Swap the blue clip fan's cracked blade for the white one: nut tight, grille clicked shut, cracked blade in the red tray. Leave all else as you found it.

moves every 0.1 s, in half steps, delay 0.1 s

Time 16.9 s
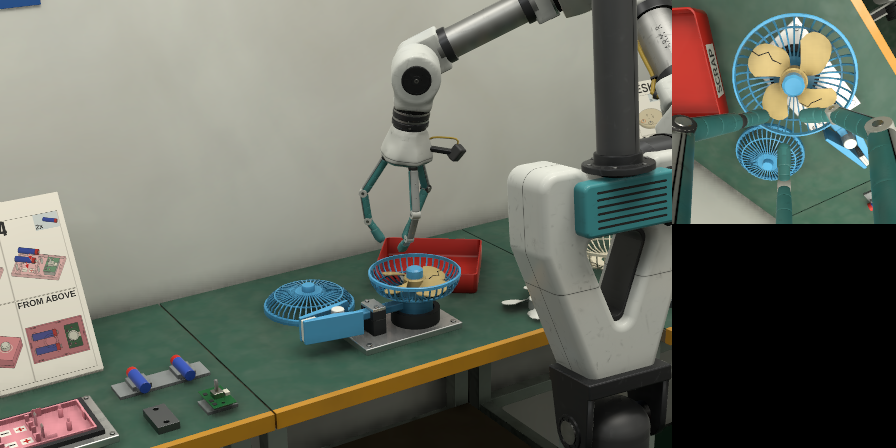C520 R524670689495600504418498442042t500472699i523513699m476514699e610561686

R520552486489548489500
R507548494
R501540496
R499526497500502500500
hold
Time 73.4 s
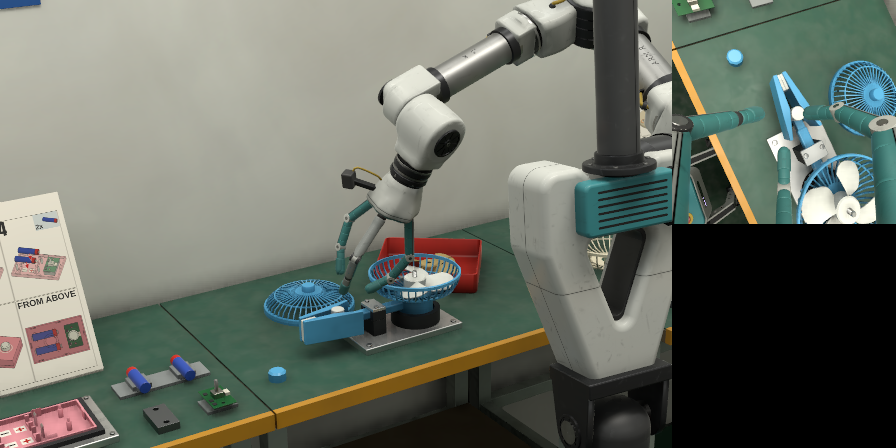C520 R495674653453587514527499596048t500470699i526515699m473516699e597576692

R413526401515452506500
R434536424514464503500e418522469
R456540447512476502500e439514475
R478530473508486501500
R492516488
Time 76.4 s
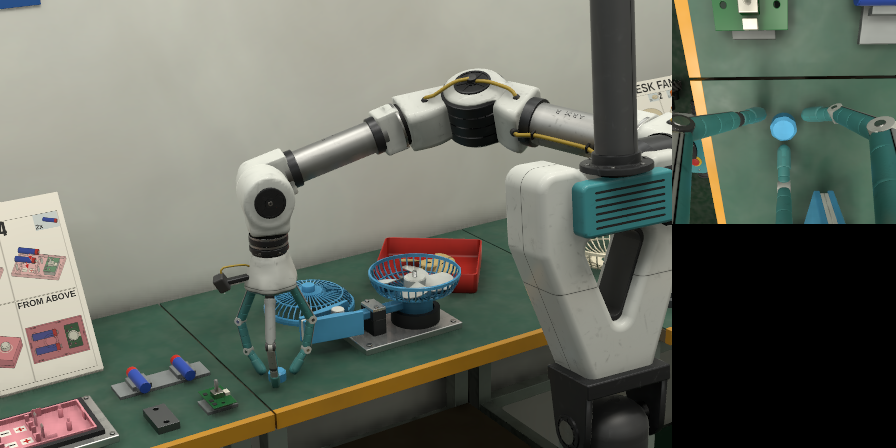C520 R470703643500600500502500600044t500471699i524514699m475514699e552607671

hold
R501498498
Rt500503500i498498500m502499500
Rt500508500i493496500m507496500
Rt500512500i490494500m510494500
Rt500511500i490494500m510494500
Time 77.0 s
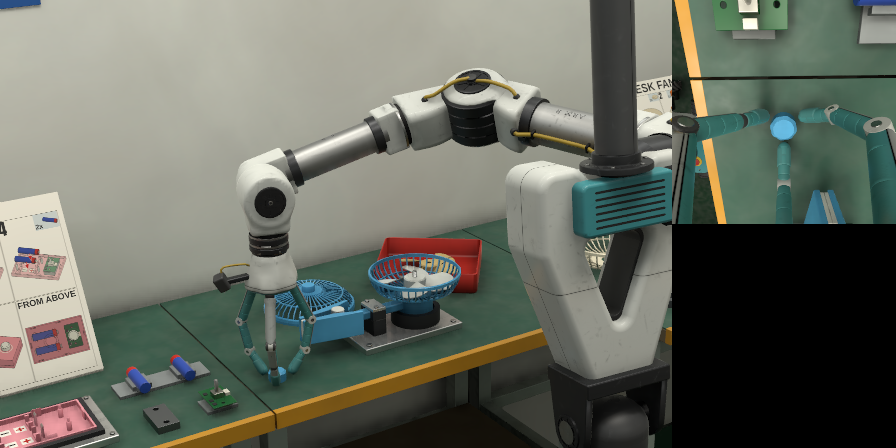C520 R470703643500600500503500600028t500480700i518510699m482511699e552607671

Rt500503499i496498499m504498499
Rt500507497i490494496m510494496
Rt500512495i484490493m516491493
Rt500513496i484490494m516491494
hold
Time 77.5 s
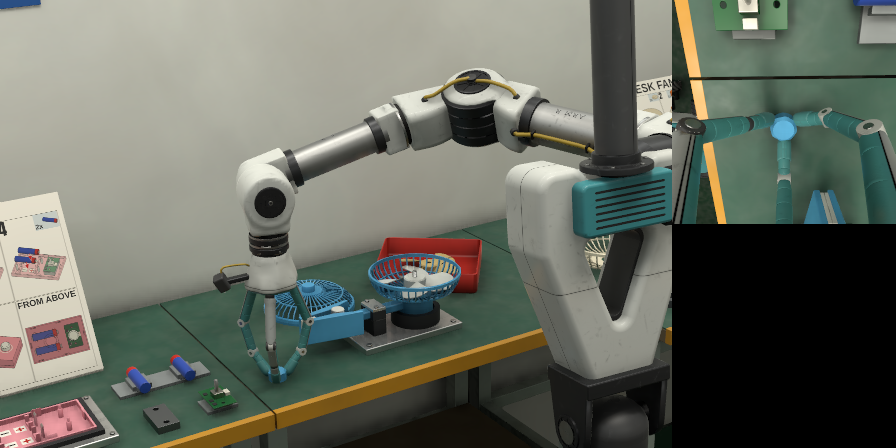C520 R470703643500600500502500600021t500483699i515509699m485509699e552607671

Rm514490494
hold
hold
R501480498
R501458498500496500500
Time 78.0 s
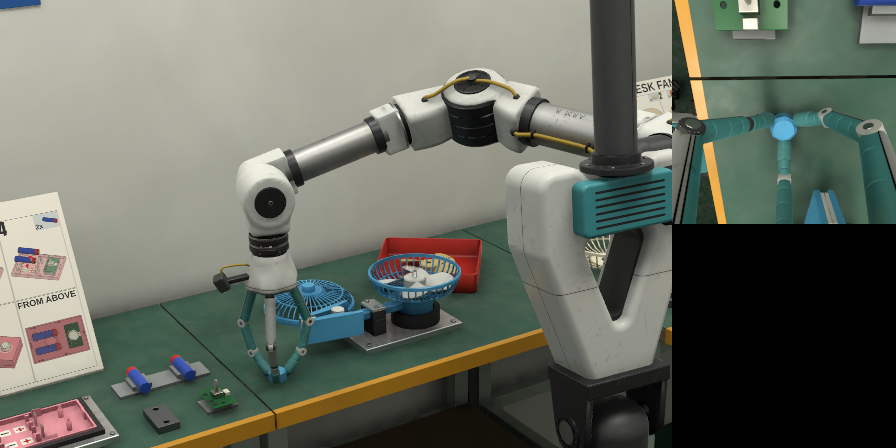C520 R470702643500600500502500600021t500483699i515509699m485509699e552607671

R503424499500486500500
R504396500500476500500
R517372511500462500500
R537364527500452500500
R570382554500442500500
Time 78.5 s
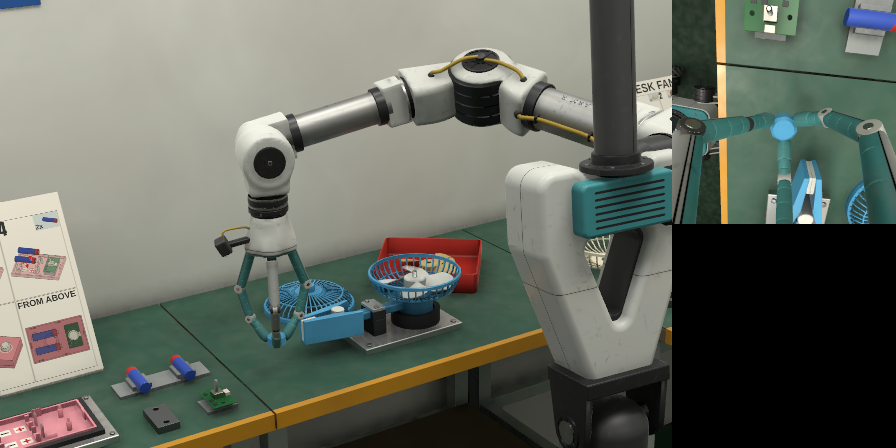C520 R473679645499600500480500598021t500483699i515509699m485509699e557596673

R602414576501436498500
R623450595501432498500e618472589
R632476603499430497500e633486590
R636490604499430497500
R638498605499432497500i484490493m514489494
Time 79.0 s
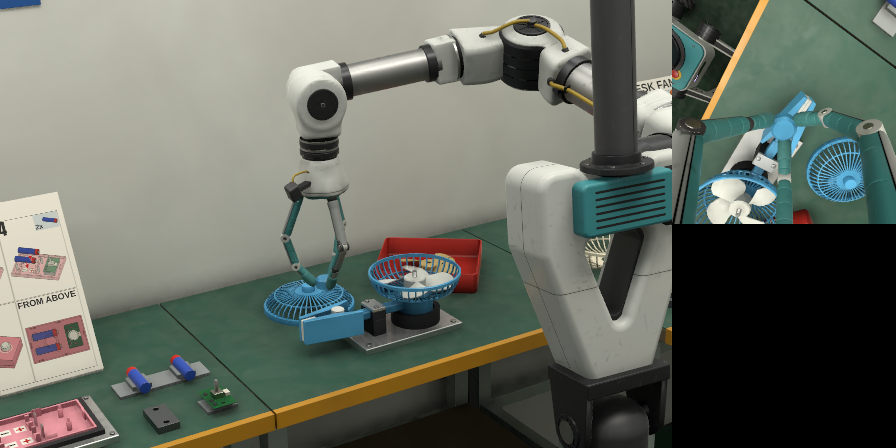C520 R496671663499600500440500580021t500483699i515509699m485509699e581590691

R636500604501436498500
R633502601501440498500
R622508590501448498500
R604514577499460497500i486490494e613518529
R570522552499474497500e575516517
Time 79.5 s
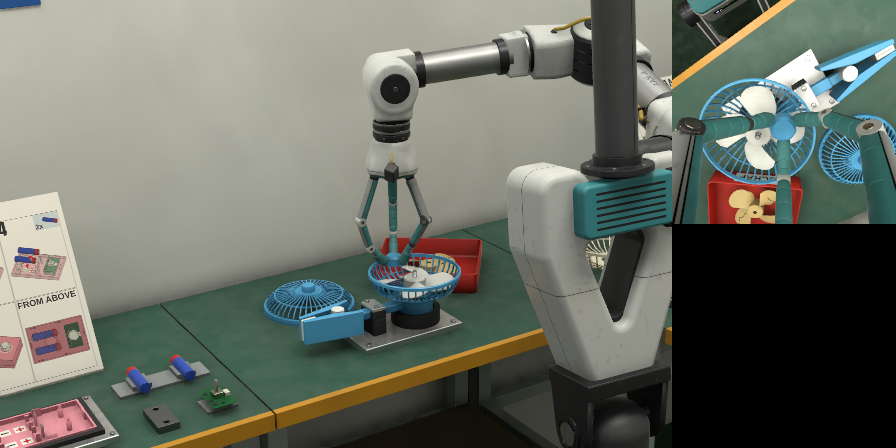C520 R523672683499600500413499549021t500483699i514509699m485508699e610594702

R536524529501486498500e541512509
R514522507e515514506
Re505514504
hold
hold
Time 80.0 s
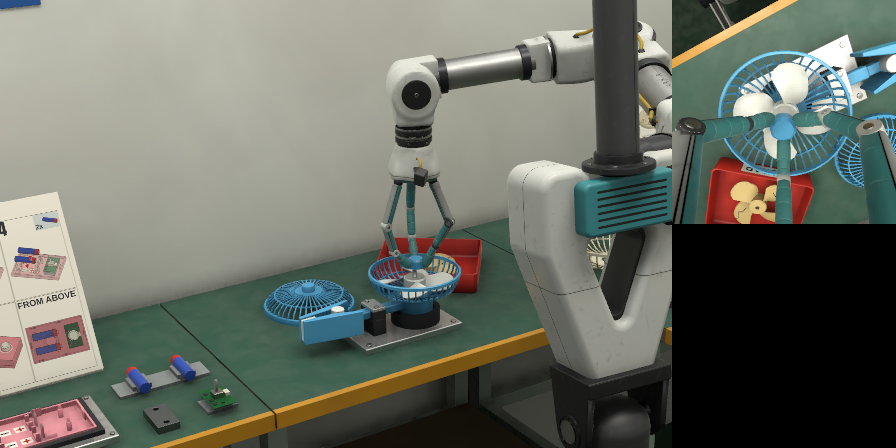C520 R528676687500600499410500544021t500483699i514508699m485508699e615596703

hold
hold
hold
R497498497
Ri486489494
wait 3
R499500497
R497502497
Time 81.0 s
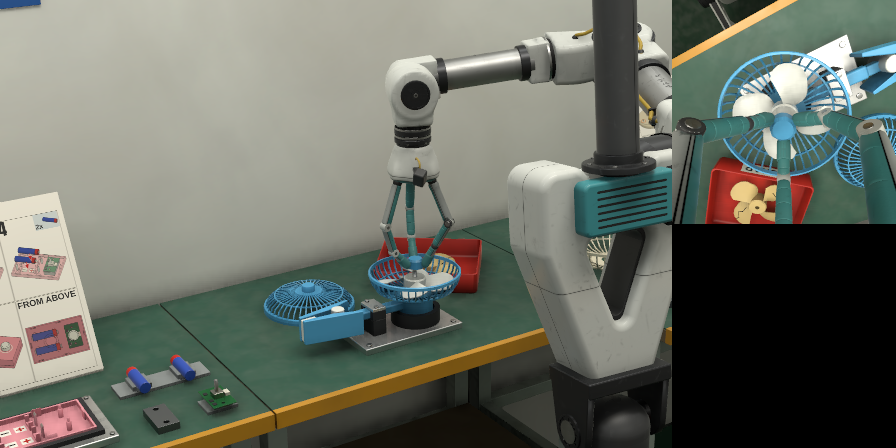C520 R528676687500600500410500544021t500483699i514508699m485508699e615596703

R497506497
R497508497
R497508497
R499508497
R499508497
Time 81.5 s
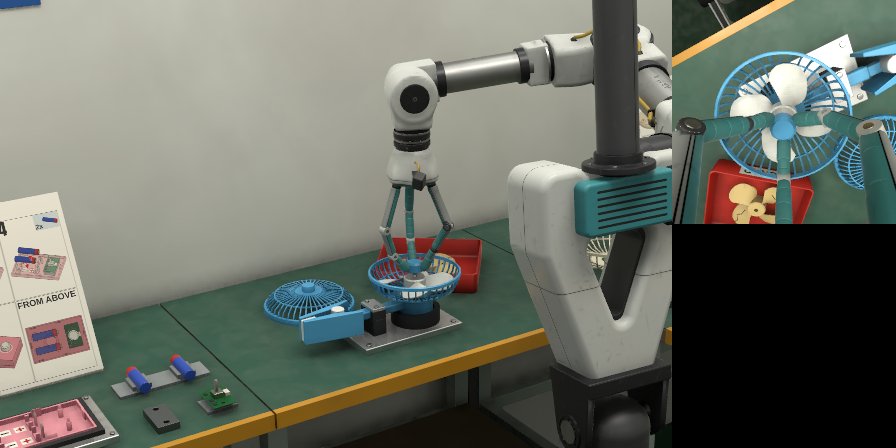C520 R527678687500600500410500544021t500483699i514508699m485508699e614597703

R499510497
R499508497
hold
hold
R499500497500546500500
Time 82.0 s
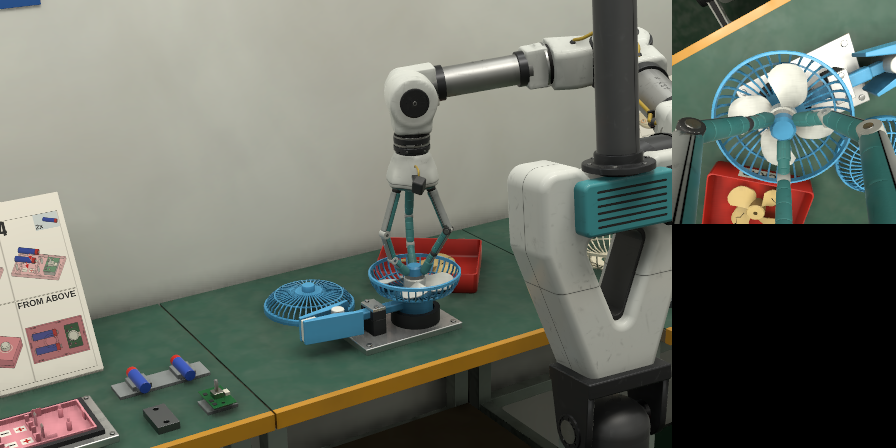C520 R527679687500600500410500544021t500483699i514508699m485508699e614598704

R499500497500592500500i487488494e503484497
R499500497500630500500
R499500497500642500500i486490495m513489495
R499500497500646500500
R499500497500648500500e502478494
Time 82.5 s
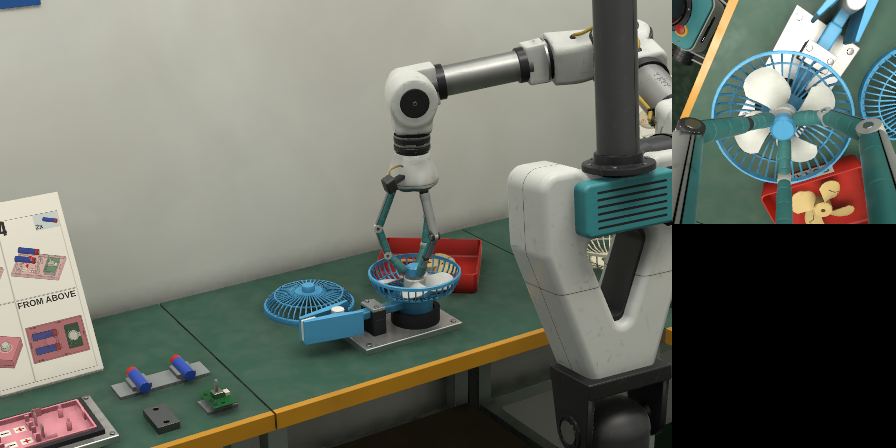C520 R527679687500600500469500595021t500483699i515507699m485509698e614594703

R499500497500648500500
R499500497500648500500
R499500497500646500500
R499500497500646500500i485490494m512488495e499474491
R499500497500646500500
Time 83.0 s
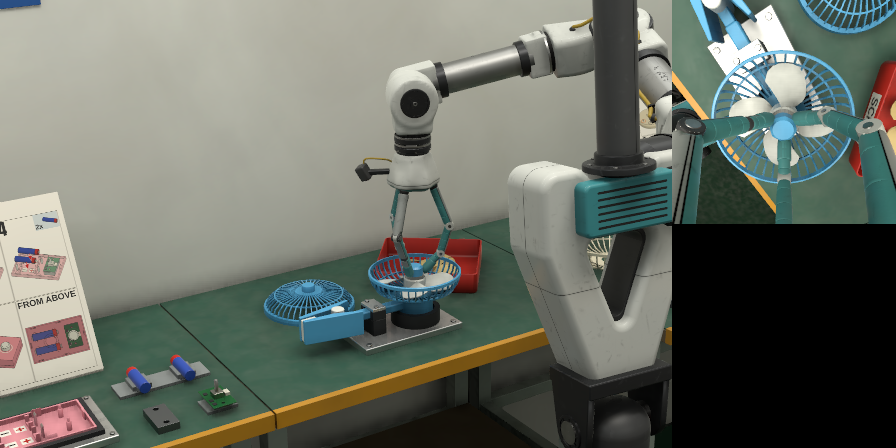C520 R527679687500600500567500574021t500483699i515508699m485509699e614589701

R499500497500646500500
R499500497500646500500e496468488
R499500497500646500500
R499500497501646498500
R499500497500646500500
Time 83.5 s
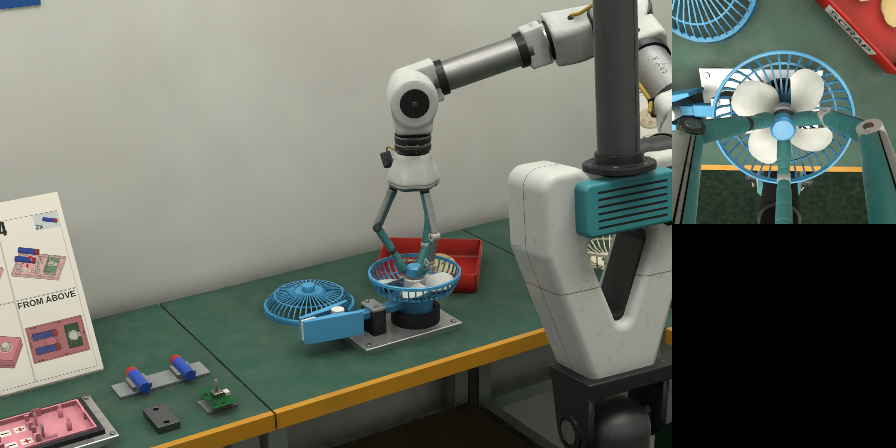C520 R528679687500600500598500479021t500483699i515508699m485508699e612582698

R499500497500646500500
R499500497500648500500e494464483
R499500497500648500500
R499500497501646498500
R499500497501646498500
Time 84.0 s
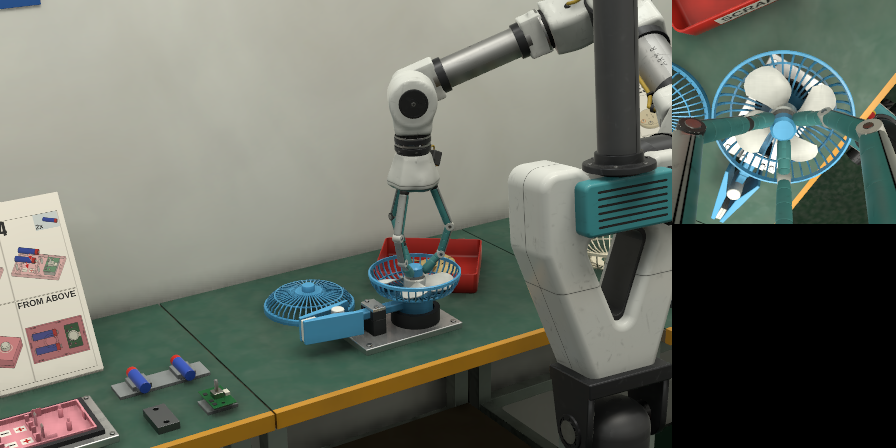C520 R528679687500600500521500402021t500483699i515508699m485508699e610575695

R499500497500646500500
R499500497500646500500m512487495
R499500497500646500500e494480487
R499500497500646500500
R499500497500640500500
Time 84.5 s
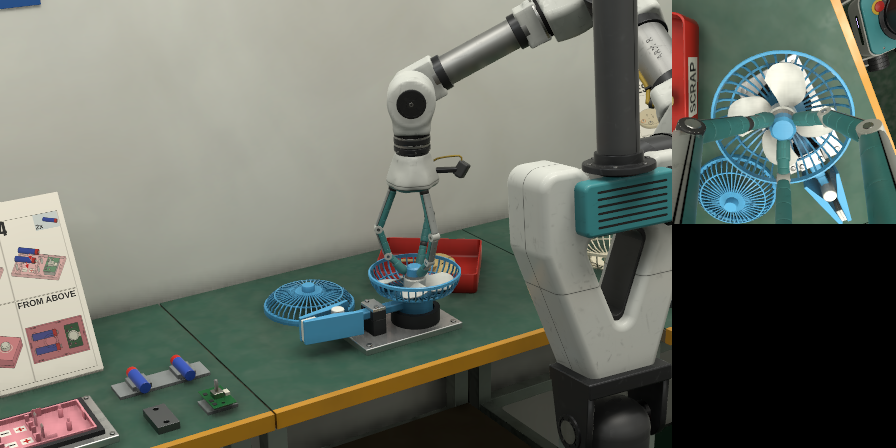C520 R527679687500600500426500432021t500482699i515508699m485508699e608568691

R499500497500600500500
R499500497500556500500
hold
R501500498
hold
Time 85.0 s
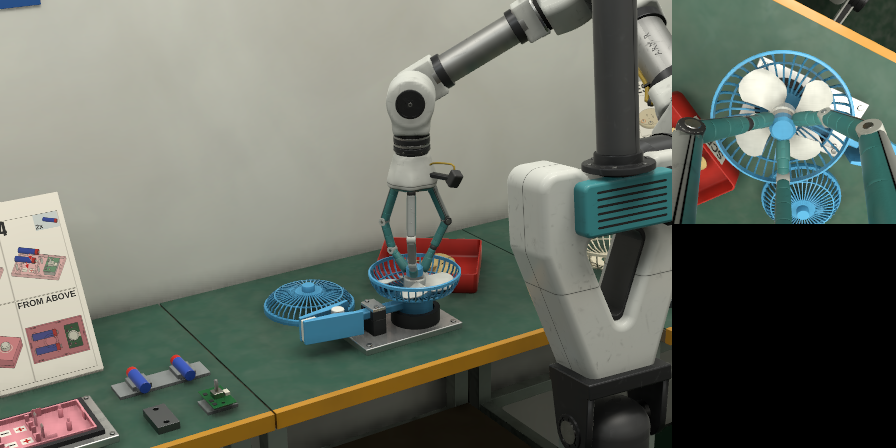C520 R527679687500600500408500462021t500482699i514508699m485508699e606565688

hold
R501500498500492500500t500507498i493495498m506494498
R501500498500480500500t500499500i500499500m500499500
R501500498500438500500i501500500m499500500
R501500498501394498500t500499500i501500500m499501500
R501500498501360498500t500498500i502501500m499501500
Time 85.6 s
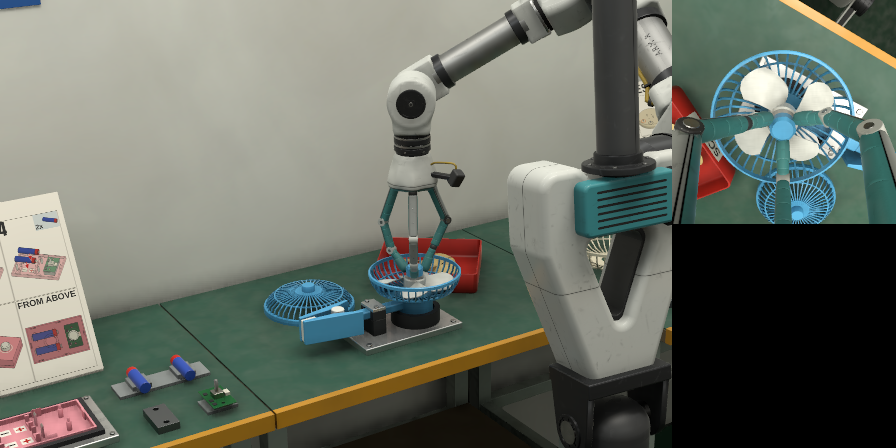C520 R527679687500600500416500445025t500481699i516509699m483508699e608568690

R501498498500348500500t500497500m498502500
R501498498500344500500i502501500e517544528
R501498498500344500500i502501500m499501500
R500498500502344501500t500499500i502502500m499501500
R499498497500344500500m499501500
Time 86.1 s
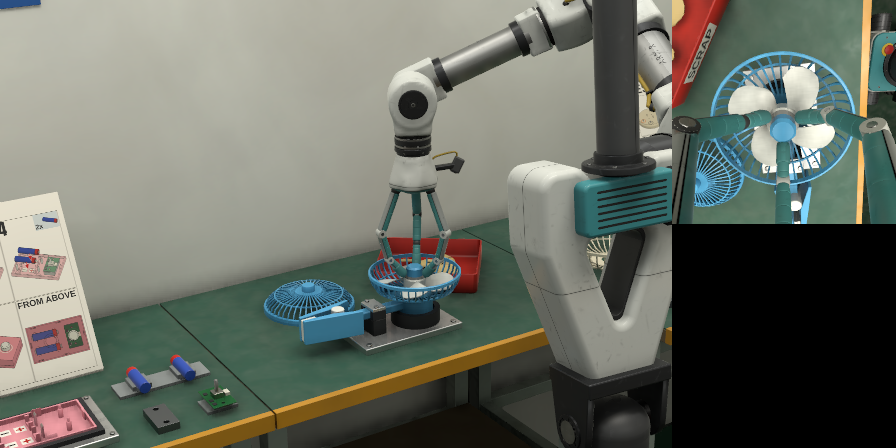C520 R528680687500600500509500400031t500478699i519510699m481510699e611577696

R500498500500344500500i501501500m499501500
R501498498500342500500t500499500m499501500e512542519
R499498497502342501500
R499498497502342501500
R499498497502344501500e508534514
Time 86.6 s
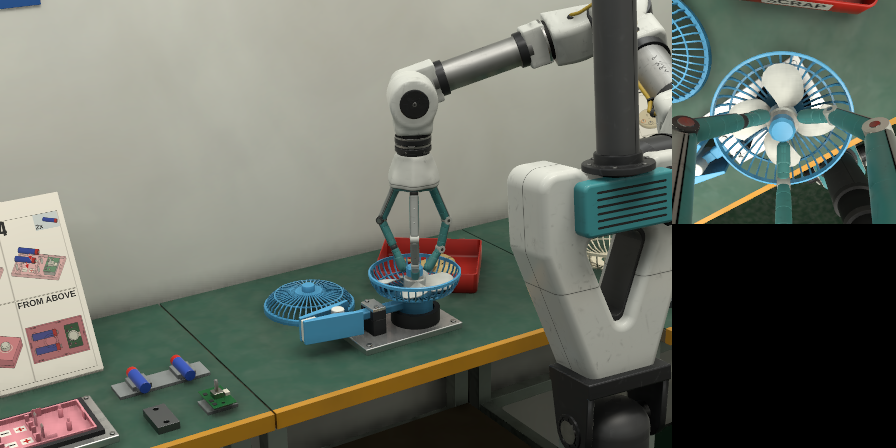C520 R528679687500600500597500475034t500476699i520511699m479512699e613585700

R498498499500344500500
R498498499500344500500
R497500497500344500500e505532510
R498500499500342500500
R497498497502342501500
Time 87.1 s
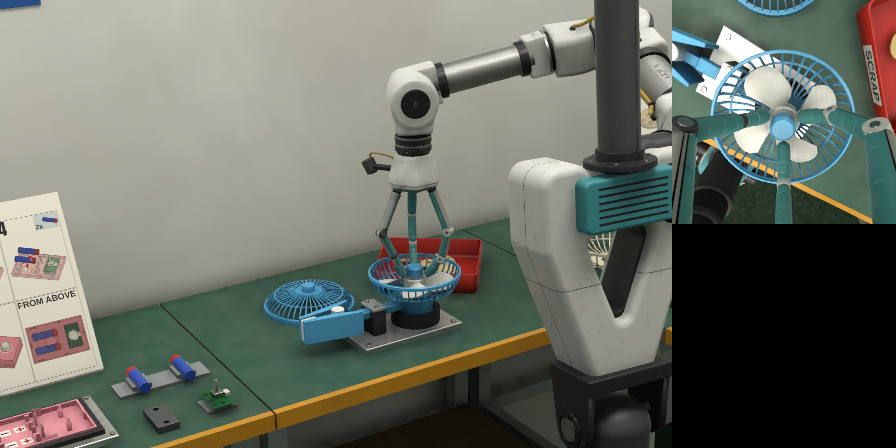C520 R528680688500600500573500568034t500476699i520511699m479512699e614591702

R500498496502342501500
R500498496500344500500e502526507
R499498497500344500500
R499498497500344500500
R499498497500344500500e504522506
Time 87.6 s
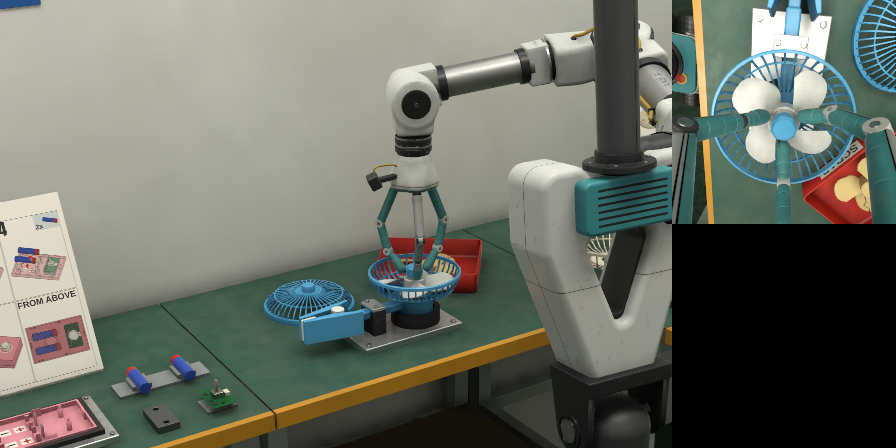C520 R527680687499600500460500592034t500476699i520511699m479512699e615597703

R500498496500352500500
R500498496501392498500
R500498496500440500500
R499498497
hold
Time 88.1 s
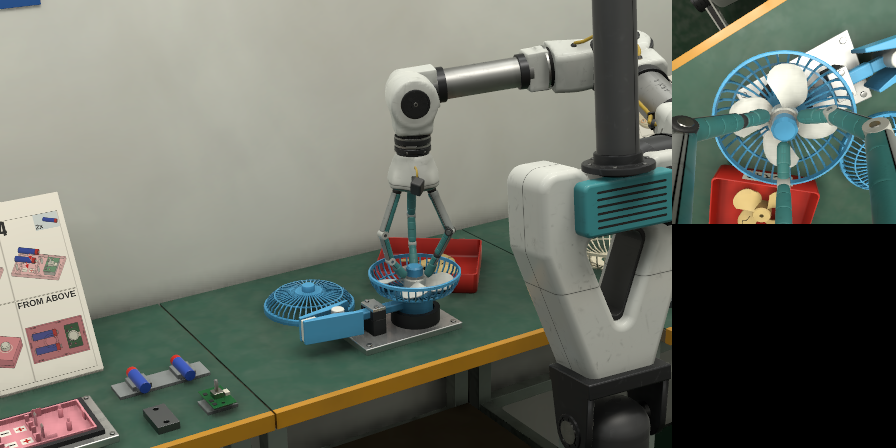C520 R527679687500600499411500545034t500476699i520511699m479512699e615599704

R499498497
hold
R499498497503502499500t500505500i496498500m505498500
R499498497503506499500t500510500i492495500m509495500
R499498497500508500500t500502499i496498499m504498499
R499498497500508500500t500505498i491495497m509495497
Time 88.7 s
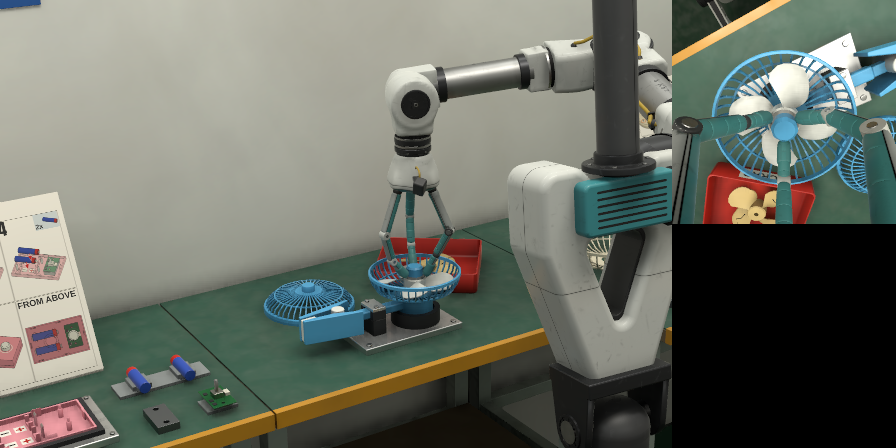C520 R527680687500600500411500545024t500482699i516509700m484509700e614599704

R499498497500534500500t500510496i485492494m515491494
R500498496500578500500t500511497i484491494m516491494e499490497
R500498496500622500500i484491494m515490494
R500498496500646500500
R500498496500654500500e500480496
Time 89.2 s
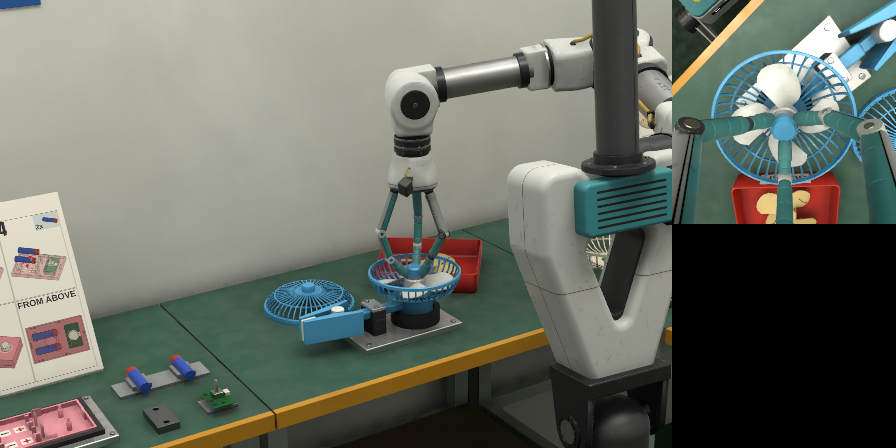C520 R527680687500600500441500580022t500483698i515508699m485510699e614597703

R500498496500656500500i484492494
R499496497500656500500
R499498497500658500500e500476494
R497498497500658500500
R497498497500658500500
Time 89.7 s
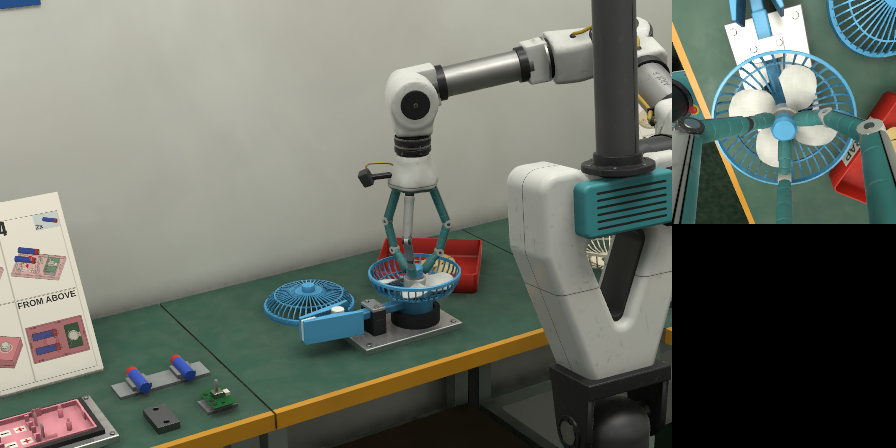C520 R527680687500600500546500589021t500483698i515509699m485509699e614592702

R499498497500656500500
R499498497500656500500
R499498497500656500500e494466487
R499496497501658498500
R499498497501658498500
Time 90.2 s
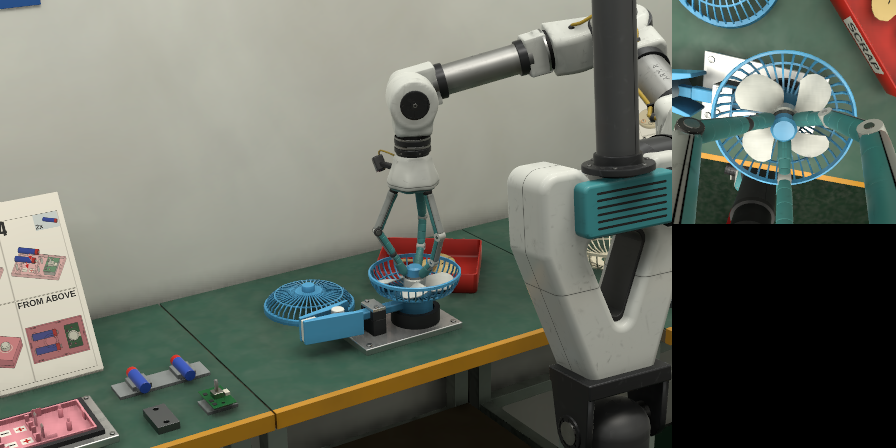C520 R527680687500600500599500487021t500483698i515509699m485509699e613586700

R498498499500658500500
R498498499502658501500m514489494e495466485
R498498499502658501500
R499498497501656498500
R500498500500656500500e491460479
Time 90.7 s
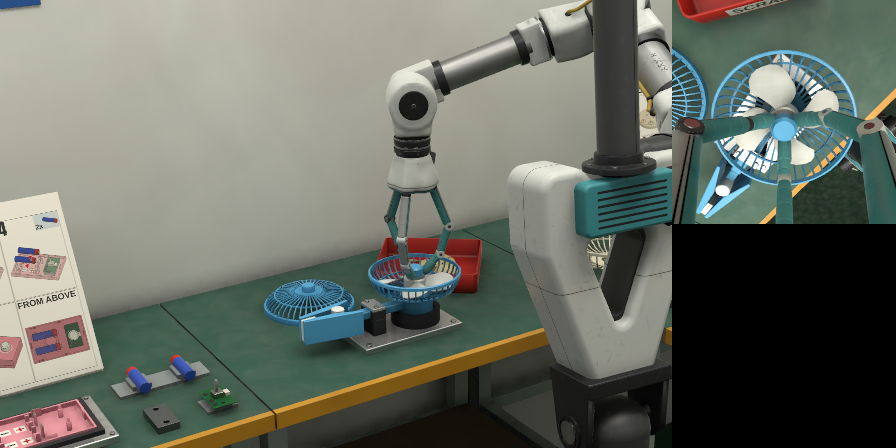C520 R527680687500600500541500409021t500483698i515509699m485509699e611578697

R500498500500656500500
R501496498500658500500
R501498498500658500500
R501498498500658500500
R501498498500630500500
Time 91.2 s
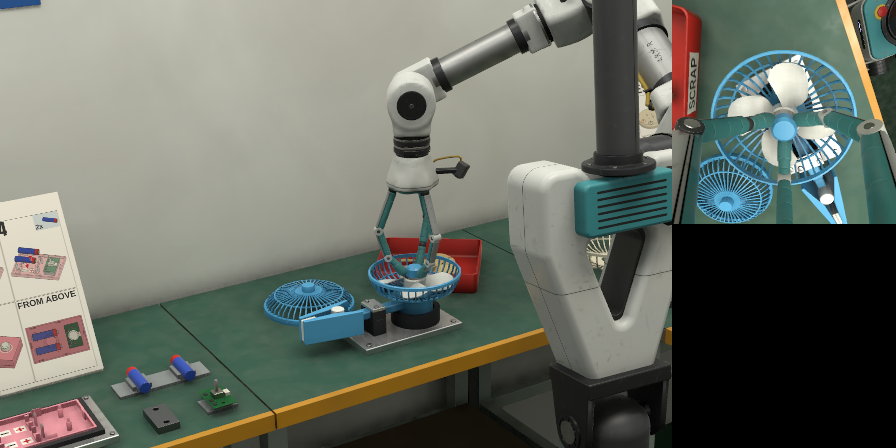C520 R527680687500600500436500423021t500483698i515509699m485509699e608569691

R501498498500582500500
R501496498500538500500
hold
hold
hold
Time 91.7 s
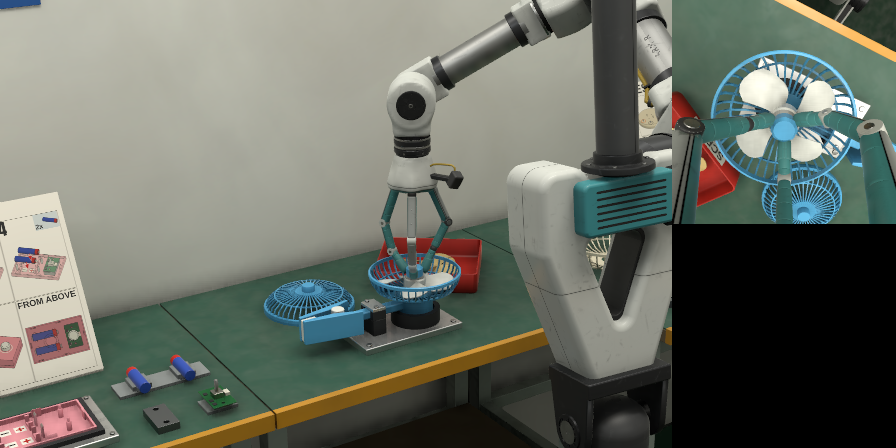C520 R527680687500600500408500462021t500483698i515509699m485509699e607567689

R501498498500492500500t500507498i488493496m511492496
R501498498500480500500t500502499i496498499m504497499
R501498498500438500500t500499500i501500500m499500500
R499498497500396500500t500499500i501500500m499501500e508530520
R499498497500362500500t500498500i502500500m499501500
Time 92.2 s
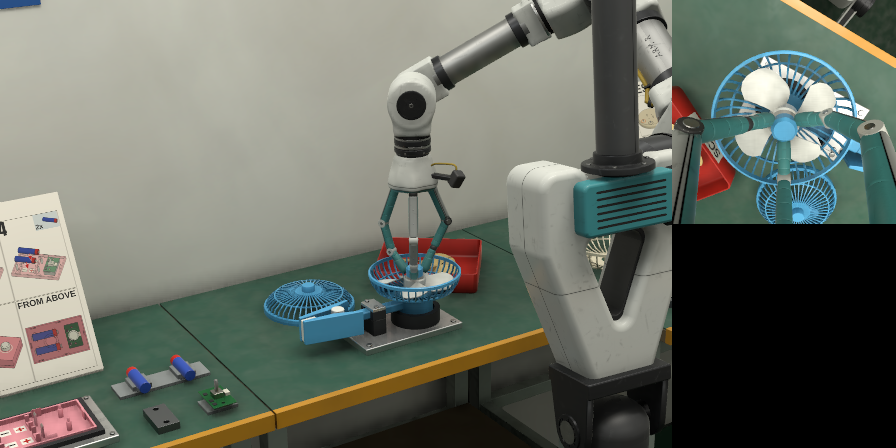C520 R527680687500600499416500445025t500482698i516511699m483509699e608569691

R496496499500348500500t500497500i502500500m499502500
R499498497502344501500
R499498497502342501500t500499500
R499498497502342501500t500499501i502501500m498501500
R497498497500342500500t500498501e509542521
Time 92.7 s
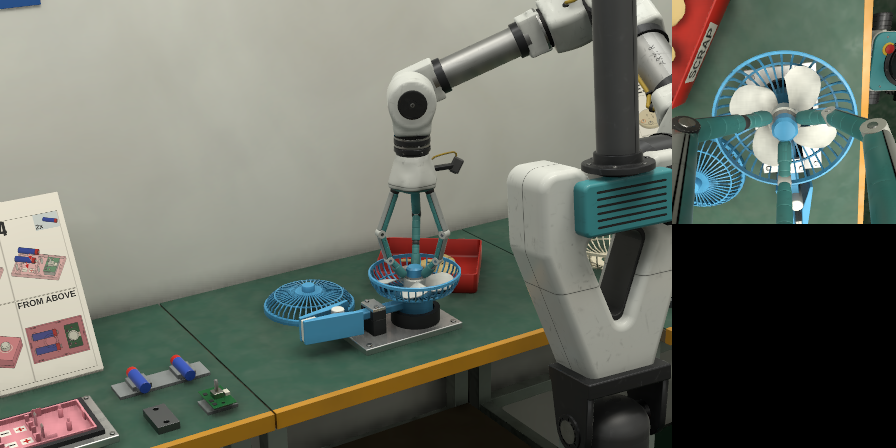C520 R527680687500600500509500400029t500479698i518511699m482511699e611578697

R497498497501344498500i502501500
R499498497502344501500m499500500
R498498495502344501500t500499500e505536515
R499498497500344500500
R500498496500344500500
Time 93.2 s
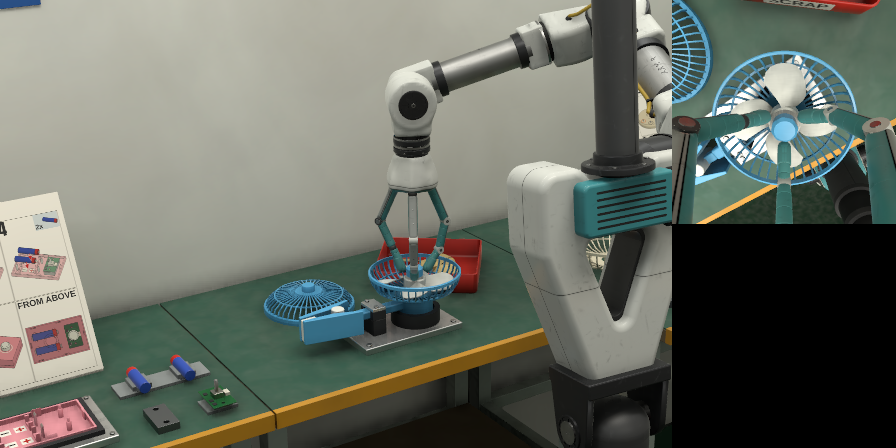C520 R527680687500600500593500464034t500477699i520512699m480512699e613585700

R500500496500344500500e508536514
R501500498500342500500
R499498497502342501500e509528510
R499496497500342500500
R500496496500344500500
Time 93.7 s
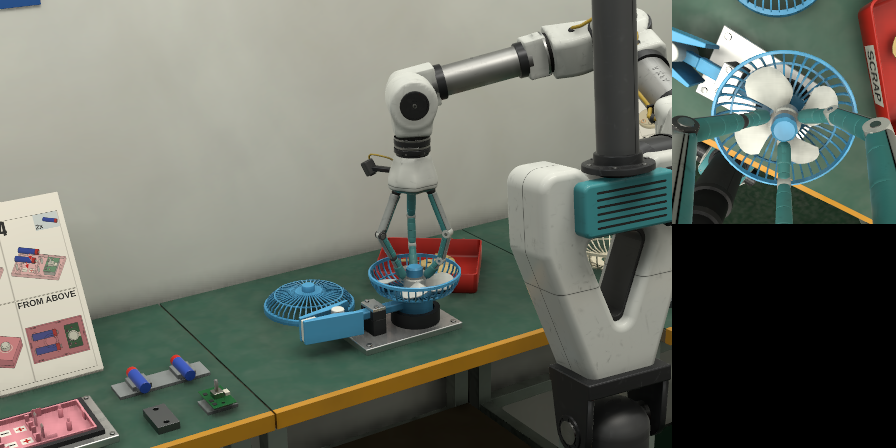C520 R527680687500600500573500569034t500476699i520512699m480512699e614592702

R501498496500344500500e504528508
R501498498500344500500
R501498498500342500500
R499498497500342500500e506524507
R498500499500342500500
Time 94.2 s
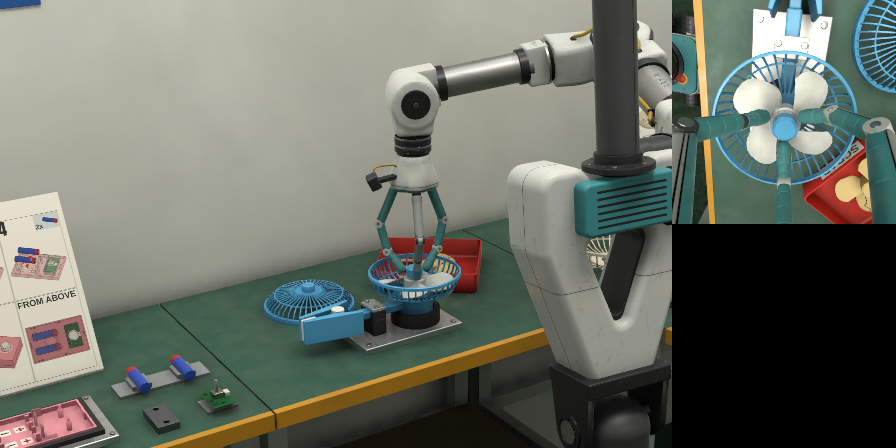C520 R527680687500600500459500591034t500476699i520512699m480512699e615597704

R499498497500352500500
R499498497500394500500
R499498497502442501500
hold
hold
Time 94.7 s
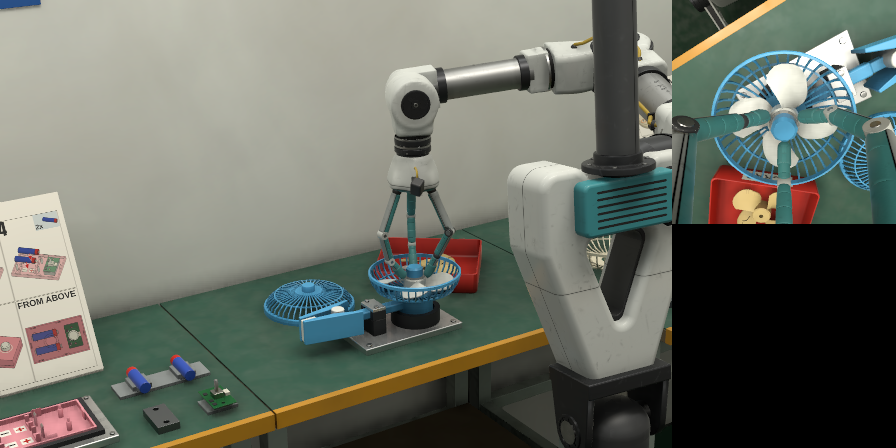C520 R527680687500600500411500545034t500476699i520512699m480512699e615600704

hold
hold
R499498497500504500500t500505500i496497500m505497500
R499498497500506500500t500510500i491495500m509495500
R499498497500508500500t500503500i496497499m505497499
R499498497500516500500t500506498i491495497m510494496
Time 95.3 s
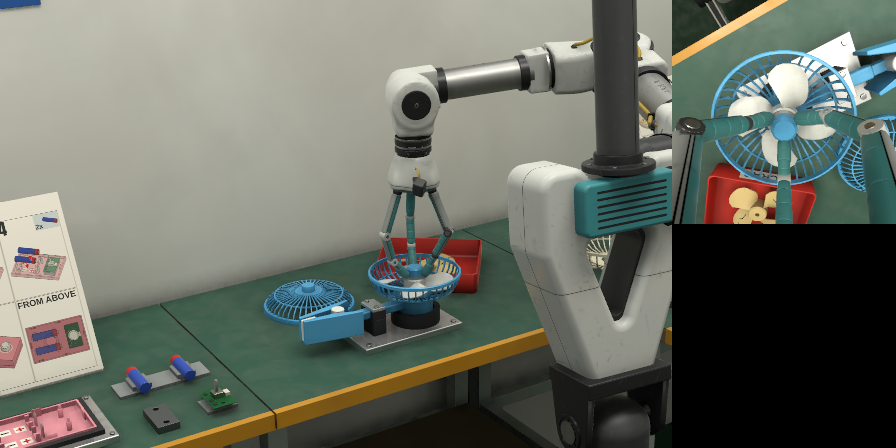C520 R527680687499600500411500546024t500482700i516509700m484510700e615600704

R499498497500556500500t500509496i487492494m514492494e499490497
R500498496500600500500
R500498496500636500500t500509497i486494495m513492495
R498498495500650500500t500507498i489496496m510493496e500480496
R497496497500656500500t500506499m509493497
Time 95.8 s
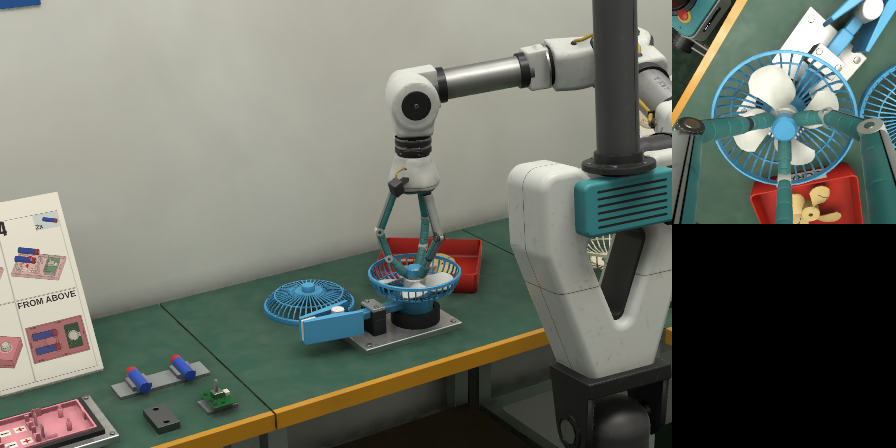C520 R527680687499600500459500591022t500483698i515508699m485509699e614597703

R497496497500658500500t500507498i488494496m511492496
R497496497500658500500t500509497i486493495m513491495e502476494
R499498497500658500500t500510496i485492494m515491494
R499496497500656500500
R499496497500656500500t500510497e498474493
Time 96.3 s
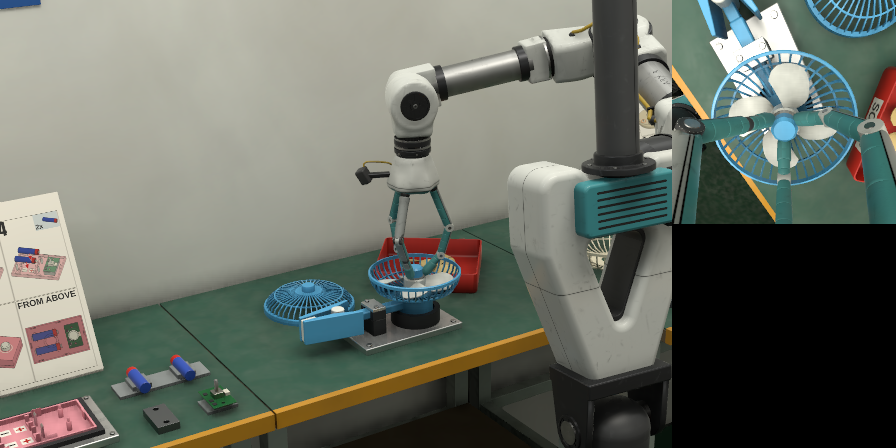C520 R527680687500600500564500576021t500483698i515508698m485509699e614592702

R498496499500658500500
R498496499500658500500
R498496499500658500500e498468489
R498496499502658501500
R499496497502658501500
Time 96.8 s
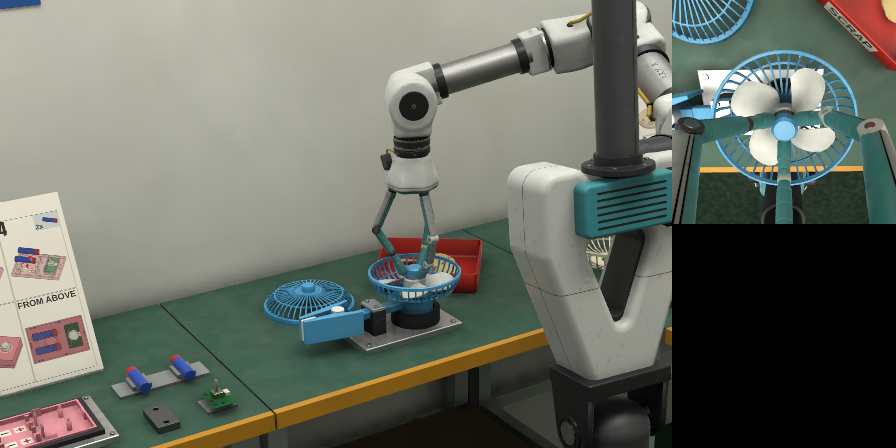C520 R527680687500600500597500475021t500483698i515508698m485509699e612585700

R499496497500656500500
R501496498500656500500
R500496500500656500500e489464483
R501496498501658498500
R501496498500658500500
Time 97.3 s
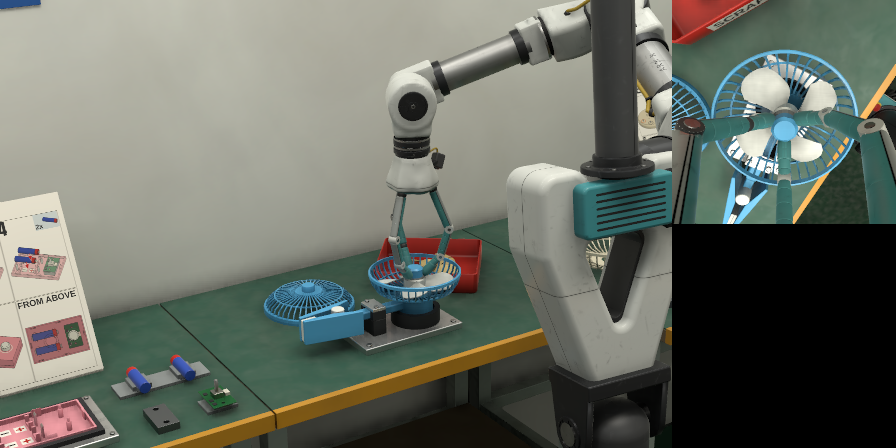C520 R527680687500600500520500402021t500483698i515508698m485509699e611578696

R501498498500658500500
R501496498500656500500e489460477
R501496496500656500500
R501496496500648500500
R501496496500608500500i484493494m514490494
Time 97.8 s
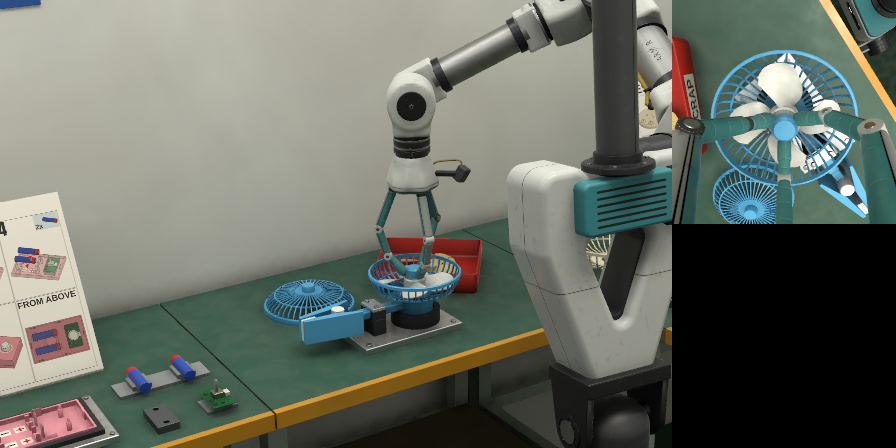C520 R527680687500600500421500438021t500483698i515508698m485509699e608569691

R499496497500560500500
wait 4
Rt500505499i490495497m509494497
hold
R500494496t500506498
hold
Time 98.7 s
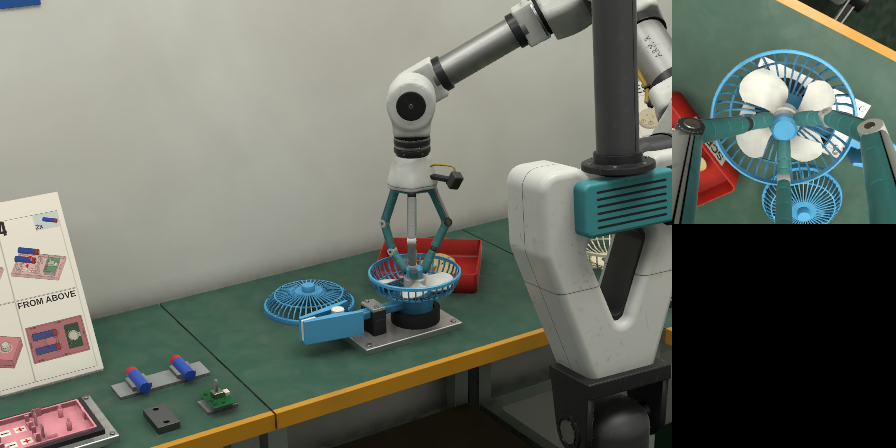C520 R527680687500600500408500461022t500482698i515509699m484508699e607567690

hold
R501496496500494500500t500503499i495498498m505497498
R501496496500482500500t500500501i501500500m501500500
R499496497500440500500t500499500m499500500
R499496497500396500500t500498500i502500500m499501500
R499496497500362500500t500498499i502501500m499501499e514542526
R500498500500348500500t500498500i502501500
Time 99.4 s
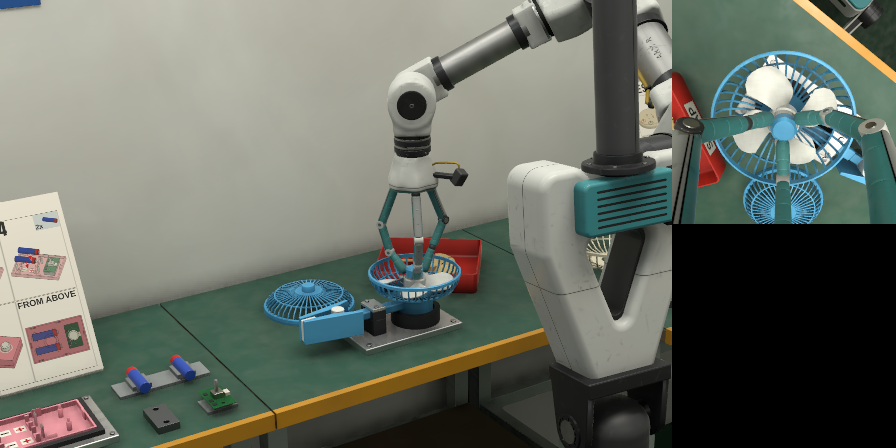C520 R527680687500600499436499423027t500480699i517510699m482509699e609572693

R499498497502344501500i502501500m498502500
R499498497502344501500t500498501i502501501m498502501
R499498497503344499500t500498501e508538520
R499498497501344498500i501501500
R497498497501344498500t500499500
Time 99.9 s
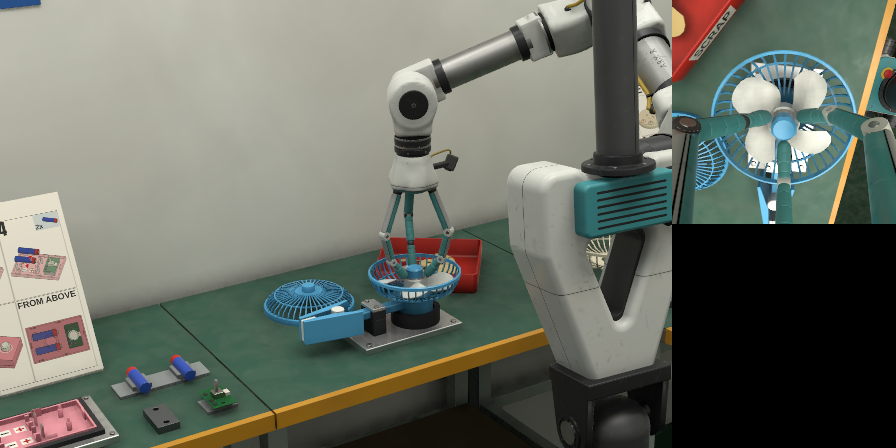C520 R527680687500600500530500405033t500477699i520511700m480512700e611580697

R497500497500342500500t500499500
R499498497500342500500e509538516
R499498497500342500500
R500498496502344501500
R500498496500344500500e507530511
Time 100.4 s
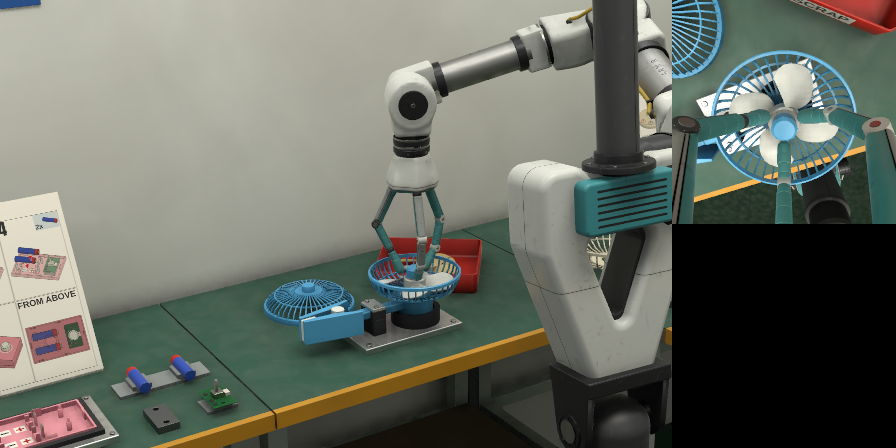C520 R527680687500600500599500486034t500476699i520511699m480512700e613587700

R499498497500344500500
R499498497500344500500
R499498497500342500500
R501498496500342500500e505528508
R501498498500342500500
